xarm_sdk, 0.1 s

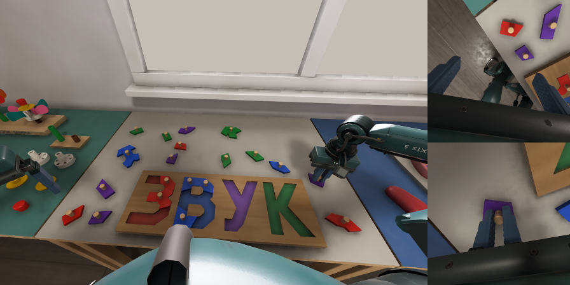R 359 -424 22, 0 0 -100, 42 91 0, 13. L 337 347 169, -1 0 -100, 48 -88 0, 110. Base. Camera 110 -15 489, 71 -14 -69, -19 -98 0
right.set_servo_cartesian([358.7, -424.2, 22.1, -179.8, 0.2, 155.3])
right.set_gripper_position(99)
left.set_servo_cartesian([337.5, 346.7, 169.4, -179.7, 0.2, 28.9])
left.set_gripper_position(850)
base.move(0.0, 0.0, 0.0)

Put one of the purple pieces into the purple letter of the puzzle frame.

right.set_servo_cartesian([359.2, -420.2, 45.8, -179.8, 0.2, 153.8])
right.set_gripper_position(0)
base.move(-0.1, 0.1, 0.0)
